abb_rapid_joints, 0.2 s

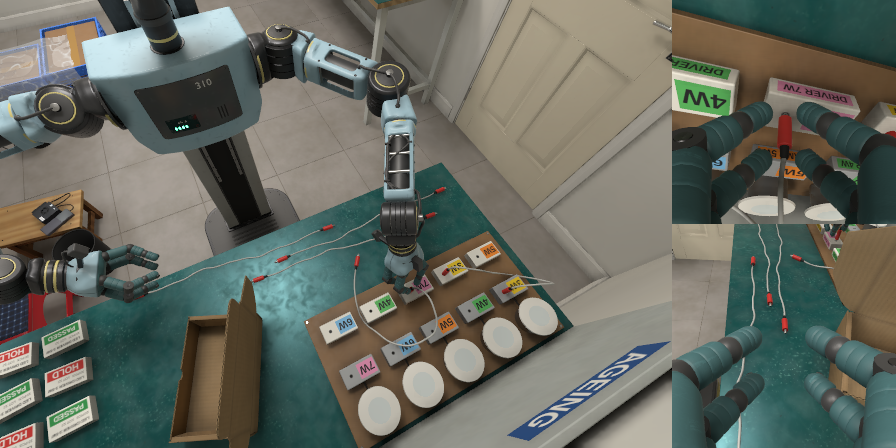R joints 50 93 -61 118 150 -53 0, 408 -215 179, 17 87 -46, 98 -12 13, 27, tips 19 -22 131, 19 22 131, -19 22 131, -19 -22 131. L joints 91 43 -101 73 78 -65 -41, 643 294 74, 35 9 -93, -25 97 0, 15, tips 19 16 131, 19 -15 131, -19 -16 131, -19 16 131. Torso joints 645. Base. Camera 773 24 816, -41 22 -88, 44 90 2
T_ROB_R: MoveAbsJ [50.0,93.1,-60.8,118.1,150.0,-52.6,-0.5], vmax, fine, tool0;
T_ROB_R: g_MoveTo 27.1;
T_ROB_R: Set_thumb [18.6,-21.6,130.9];
T_ROB_R: Set_index [18.6,21.6,130.7];
T_ROB_R: Set_middle [-18.6,22.5,130.8];
T_ROB_R: Set_ring [-18.6,-22.2,131.1];
T_ROB_L: MoveAbsJ [90.8,42.7,-101.0,73.2,77.5,-65.4,-40.6], vmax, fine, tool0;
T_ROB_L: g_MoveTo 14.5;
T_ROB_L: Set_thumb [18.6,15.7,131.2];
T_ROB_L: Set_index [18.6,-15.1,131.2];
T_ROB_L: Set_middle [-18.6,-16.0,130.7];
T_ROB_L: Set_ring [-18.6,16.0,131.0];
Set_torso [645.5];
Set_base [0.0,0.0,0.0];

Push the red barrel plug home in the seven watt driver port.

T_ROB_R: g_MoveTo 27.4;
T_ROB_R: Set_thumb [18.6,-21.7,131.1];
T_ROB_R: Set_index [18.6,21.4,130.9];
T_ROB_R: Set_middle [-18.6,22.4,130.9];
T_ROB_R: Set_ring [-18.6,-22.3,131.2];
T_ROB_L: MoveAbsJ [90.7,42.6,-101.0,73.0,77.6,-65.3,-40.6], vmax, fine, tool0;
T_ROB_L: g_MoveTo 13.7;
T_ROB_L: Set_thumb [18.6,14.3,131.2];
T_ROB_L: Set_index [18.6,-13.8,131.2];
T_ROB_L: Set_middle [-18.6,-16.0,131.1];
T_ROB_L: Set_ring [-18.6,15.0,131.0];
Set_base [0.0,0.2,0.0];
